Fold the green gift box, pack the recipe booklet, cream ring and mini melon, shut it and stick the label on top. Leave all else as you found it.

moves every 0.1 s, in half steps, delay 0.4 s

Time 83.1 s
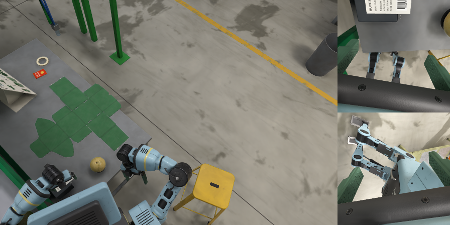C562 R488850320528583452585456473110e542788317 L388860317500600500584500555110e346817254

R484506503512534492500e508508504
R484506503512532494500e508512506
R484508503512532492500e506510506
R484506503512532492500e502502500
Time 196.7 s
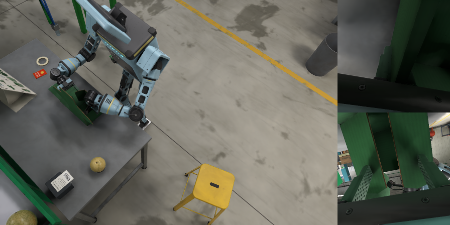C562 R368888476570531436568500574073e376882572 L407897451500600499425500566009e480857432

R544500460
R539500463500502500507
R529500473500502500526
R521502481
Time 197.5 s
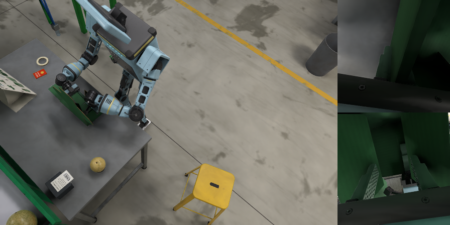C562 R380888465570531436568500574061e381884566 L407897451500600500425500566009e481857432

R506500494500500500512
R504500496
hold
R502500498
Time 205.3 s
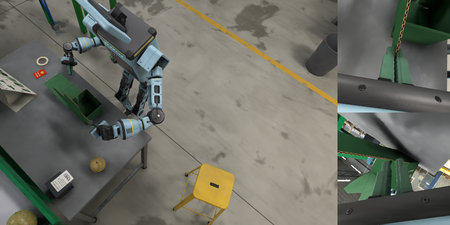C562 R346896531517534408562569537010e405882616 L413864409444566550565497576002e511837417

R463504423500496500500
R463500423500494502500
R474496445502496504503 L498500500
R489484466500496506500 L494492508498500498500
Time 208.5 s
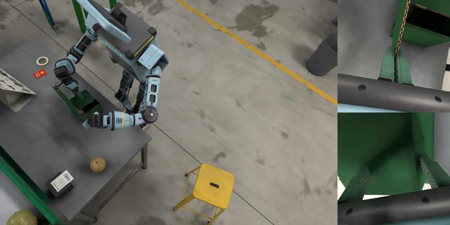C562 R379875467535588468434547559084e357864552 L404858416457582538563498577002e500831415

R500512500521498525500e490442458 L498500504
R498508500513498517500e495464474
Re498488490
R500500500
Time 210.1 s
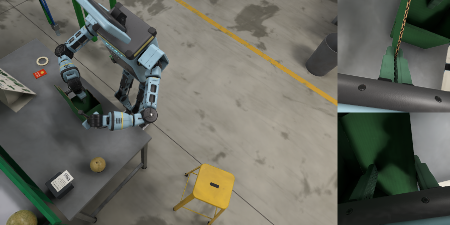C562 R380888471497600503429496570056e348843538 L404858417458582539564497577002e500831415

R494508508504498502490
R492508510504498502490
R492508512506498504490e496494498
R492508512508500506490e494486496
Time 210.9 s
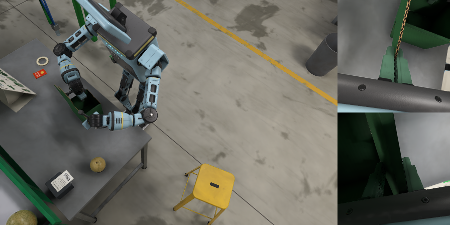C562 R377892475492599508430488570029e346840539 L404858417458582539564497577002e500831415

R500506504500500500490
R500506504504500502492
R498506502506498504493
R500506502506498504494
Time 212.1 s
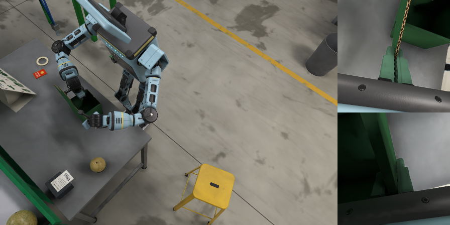C562 R376893475498600502429497571012e343839543 L404858417457582538564497577002e500831415

R500520504506498504500
hold
R500522504
R500530506
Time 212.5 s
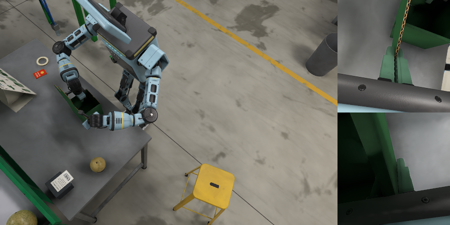C562 R376897475497600502430496571012e344841543 L404858417457582538564497577002e500831415

R498536506508498506500
R498540508510500508500
R496542510512500510500
R494542512516500513500
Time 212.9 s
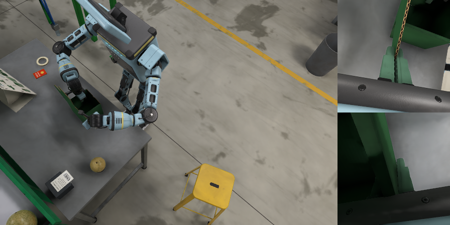C562 R376897475497600502429496571012e344841543 L404858417457582538564497577002e500831415

R491542514517500517508
R489544516521500519500
R489544516521500521508
R489544516519500519508
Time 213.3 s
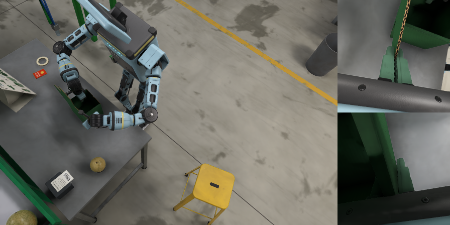C562 R376897475497600503429496571013e344841542 L405858417457582538564498577002e500831415

R491544514515500515508
R491544514
R491544514514500511508
hold
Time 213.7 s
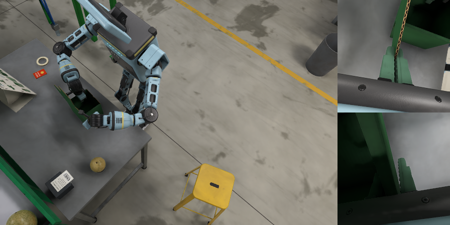C562 R376897475493600506430490570017e345840541 L405858417457582538564498577002e500831415

hold
R496536510508500504500
R500528506502500500500
R502524502498500494500
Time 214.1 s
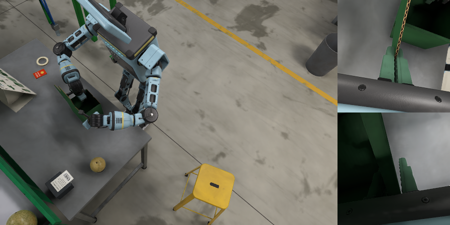C562 R376897476491599508430488570019e345840539 L405858417457582538564498577002e500831415

R504520500494500492507
R504518500494500494500
R502518502498500496500
hold
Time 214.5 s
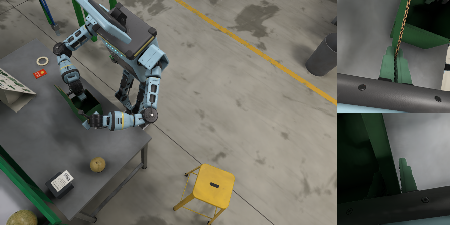C562 R376897476491599508430488570018e345840540 L405858417457582538564497577002e500831415

hold
hold
hold
hold
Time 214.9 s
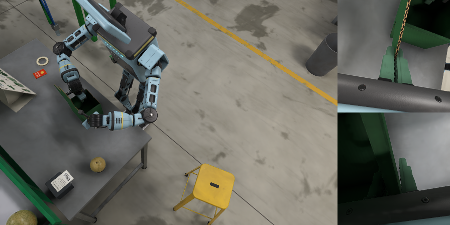C562 R376897475495600504430493571018e344841541 L404858417458582538564497576002e500831415

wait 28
R502514502498498496505
R504510502496500494500
R504508502494500494500
R504504502494500494505
R504504502
R502504502500500498505
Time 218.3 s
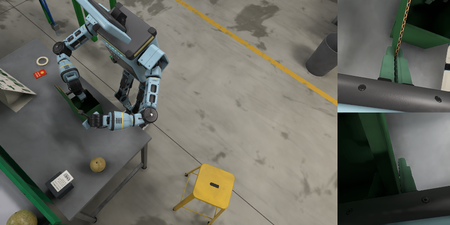C562 R376897475496600504429494571017e344841542 L404858417458582539564497577002e500831415

hold
R502504502502498500505
L500502500500500500528
hold
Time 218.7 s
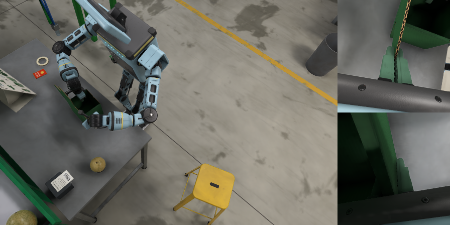C562 R377896475500600500430500571010e343842544 L404858417458582539564497576002e500831415

L500502500
hold
L502498498
L512478488
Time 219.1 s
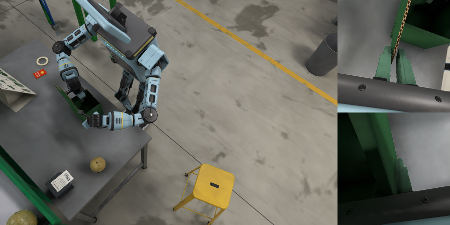C562 R377896475500600500430500571009e343842545 L404858417458582539565497576010e500831415

L525454477
L531442471
R498504498 L529446473e514468493
R485498483502494500500 L517468485
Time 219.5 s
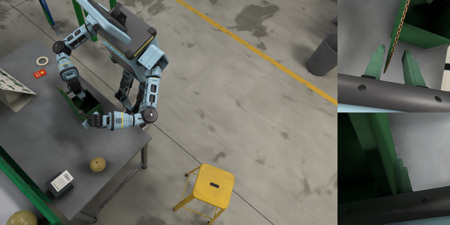C562 R377896475500600500430500571009e343842545 L405857417458582539565497576030e500831415

R471492471502492500500 L506490494
R477492475502494500500
hold
hold
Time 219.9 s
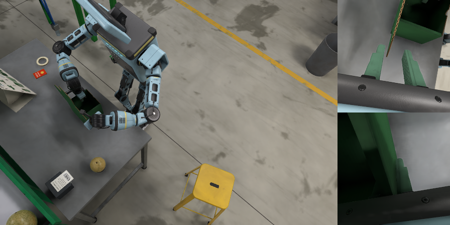C562 R376896475500600500429500570009e343842545 L411845411458582538564497577030e503825413

hold
R500500500498500500500
hold
L498504500
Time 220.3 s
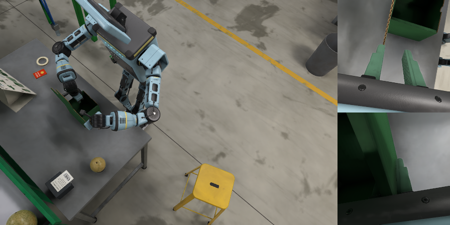C562 R373895471500600501426499568009e344840542 L411845411458582539564497576030e503824413

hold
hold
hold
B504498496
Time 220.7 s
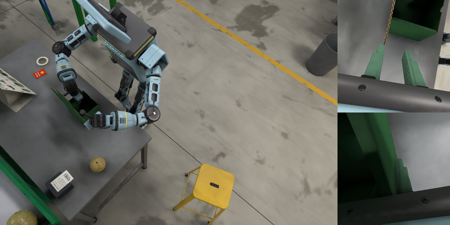C562 R373895471500600501426499568009e344840542 L411845411458582539564497576030e503824413

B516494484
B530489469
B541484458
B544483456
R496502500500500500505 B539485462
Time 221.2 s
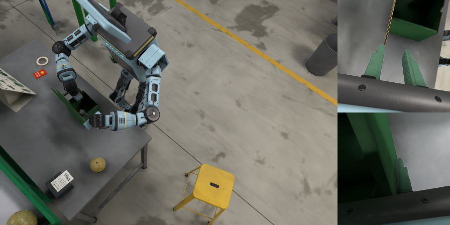C562 R372895471499600501427499568009e343840542 L409845411458582539565497576030e502824413

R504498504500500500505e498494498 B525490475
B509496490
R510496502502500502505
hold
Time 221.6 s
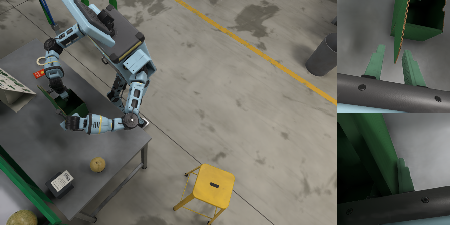C562 R346896474500600500436500576013e329840548 L375846410463582544574497567030e473825402

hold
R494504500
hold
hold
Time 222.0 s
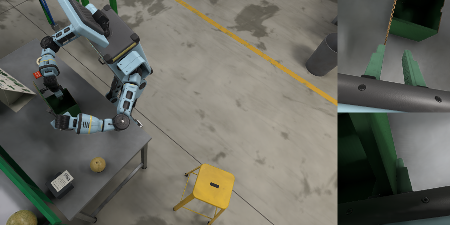C562 R341895476500600501438499578009e323839551 L369845411465582545576497565030e460824399

hold
hold
hold
R500500500500500502500
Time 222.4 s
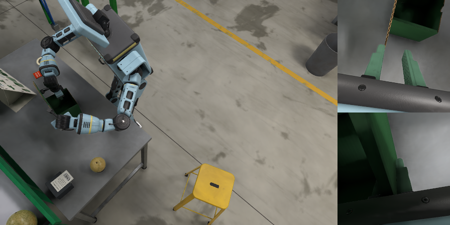C562 R340895476500600501438500578009e323839551 L368846411465582545576497565030e460825399

hold
hold
R500508500500500502490
R500516500500500500527
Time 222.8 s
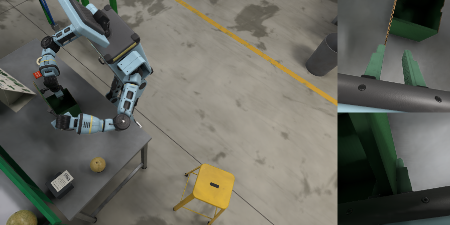C562 R340895476500600501438500578009e323839551 L368846411464582545576497565030e460824399

hold
R500508500
hold
hold
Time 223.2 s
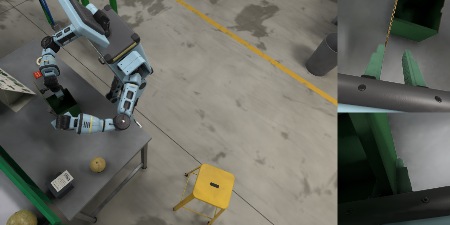C562 R341895476500600500438500578009e323839551 L369846411464582545576497565030e460824399

hold
R500498502
R500460502
R500416500
R500390498
R502394500500500500540
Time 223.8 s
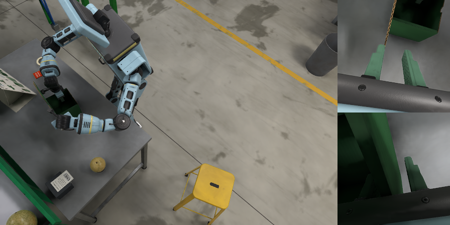C562 R340897476500600500438500578036e323840551 L369846411464582545576497565030e460825399

R500420504502500498500e488458496
R494446510502500496500e488466504
R481468525502500494500e483464523
R470480541502500494500e478468543
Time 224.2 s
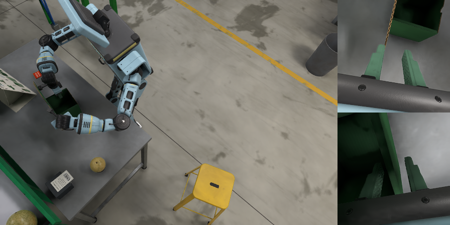C562 R340882476500600500438500578036e321834550 L368845411464582545576497565030e460824399

R452496560502502492500e478484565
R437514576504502492500
R429522579502500494500
R429526579502500496500
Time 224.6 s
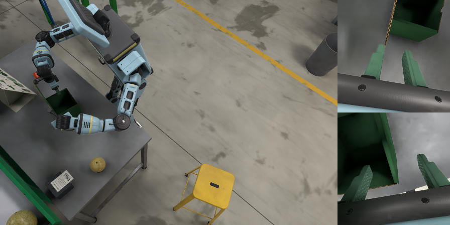C562 R339869479502600501438500578076e318826552 L369846411464582545576497565030e460825399

R431530579502500496500
R433530580504500496500
R433532582504502496500
R437532582504502496500e505494568
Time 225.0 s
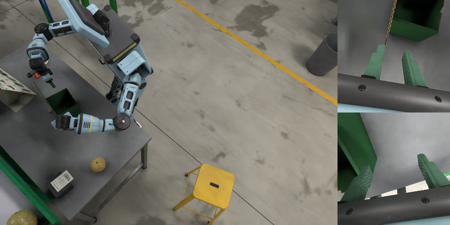C562 R326870494507600503438502579076e314824568 L368846411464582545576497565030e460825399

R437534584
R439536584504500498500
R443540584504500498500
R443542584504500498500
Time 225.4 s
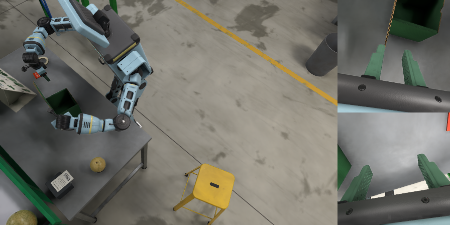C562 R313876509509599505438502579076e314826585 L369846411464582545576497565030e460825399

R443546582
R447544576502500500500
R468528547502500500500
R489510518
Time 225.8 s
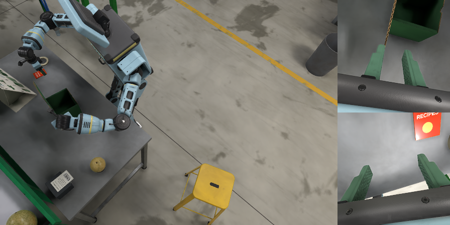C562 R298884529512599508439501579076e316825598 L369846411464582545576497565030e460825399

hold
R500500498
R496504496
R481530485
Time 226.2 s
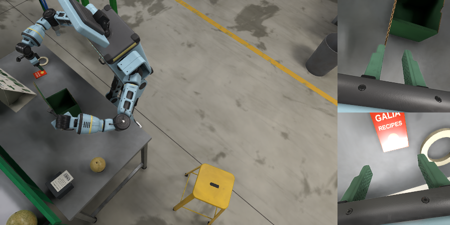C562 R288893544513599509439500579076e319826605 L368846411464582545576497565030e460825399

R465556475
R467566477
R479558485
R490548494
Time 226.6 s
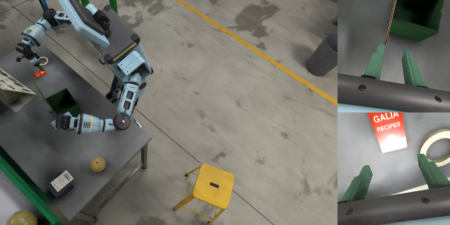C562 R288893544512599510439500579076e318826604 L369846411464582545576497565030e460825399

R498542498
R500524500
hold
hold
